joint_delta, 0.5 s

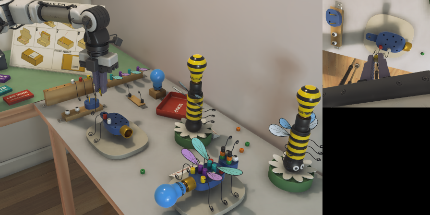R joints -59 93 82 128 -97 -94 83, 616 -30 939, 0 0 -100, 47 -88 0, 11. Torso joints 627. Base. Camera 135 -984 1493, 52 69 -51, 80 -60 0

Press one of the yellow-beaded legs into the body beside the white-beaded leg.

R621447586481590543554489 T503 B500500500
